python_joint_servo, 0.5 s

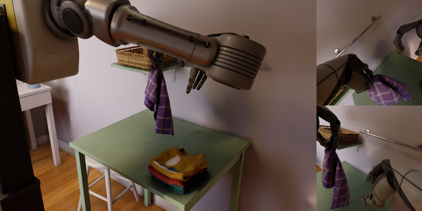R joints 21 76 -40 130 51 -39 54, 541 -265 334, -4 38 -92, 96 26 7, 42, tips 14 22 134, 25 80 135, 6 80 135, -12 80 131. L joints 76 29 -79 124 40 -91 95, 536 -80 394, 0 0 -100, -97 25 0, 0, tips 19 -51 131, 27 -63 136, 5 -58 135, -11 -53 131. Torso joints 906. Base. Camera -352 -831 662, 72 59 -36, 64 -77 0
right.servo_j([0.367, 1.319, -0.702, 2.265, 0.899, -0.689, 0.945])
right.gripper.move(0.042)
right.move_thumb(0.014, 0.022, 0.134)
right.move_index(0.025, 0.080, 0.135)
right.move_middle(0.006, 0.080, 0.135)
right.move_ring(-0.012, 0.080, 0.131)
left.servo_j([1.324, 0.505, -1.385, 2.161, 0.691, -1.586, 1.663])
left.gripper.move(0.000)
left.move_thumb(0.019, -0.051, 0.131)
left.move_index(0.027, -0.063, 0.136)
left.move_middle(0.005, -0.058, 0.135)
left.move_ring(-0.011, -0.053, 0.131)
torso.move(0.906)
base.move(0.000, 0.000, 0.000)

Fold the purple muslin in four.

right.gripper.move(0.043)
right.move_ring(-0.012, 0.080, 0.132)
left.servo_j([1.311, 0.507, -1.387, 2.214, 0.684, -1.648, 1.721])
left.move_thumb(0.021, -0.070, 0.121)
left.move_index(0.022, -0.043, 0.128)
left.move_middle(0.006, -0.051, 0.131)
